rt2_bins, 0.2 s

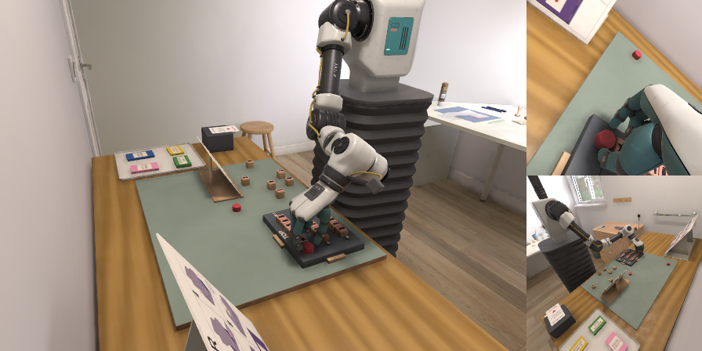R 482 -440 59, 0 0 -100, 16 -99 0, 17, tips 15 24 124, 15 69 126, 7 44 72, -10 40 62, -21 39 57. Base. Camera 1063 -714 534, -86 25 -44, 27 96 2

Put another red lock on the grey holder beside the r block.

0 128 127 138 128 128 130 208 128 128 128 128 128 128 128 128 128 128 129 129 128 128 129 128 128 128
